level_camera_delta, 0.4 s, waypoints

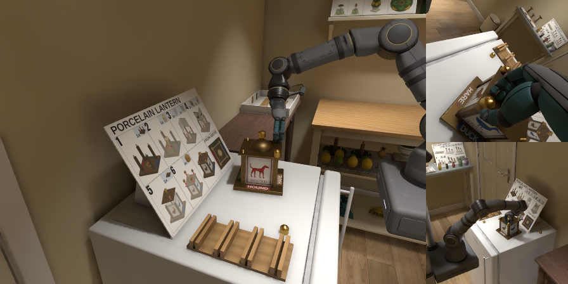R 196 320 768, -1 100 1, -25 0 -97, 28, tips 13 19 104, 18 59 105, 3 60 105. Base. Camera 459, -1 40 92, 100 3 0

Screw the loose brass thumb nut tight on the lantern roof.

R500505500501405499501t500500500m500500500 B500500500
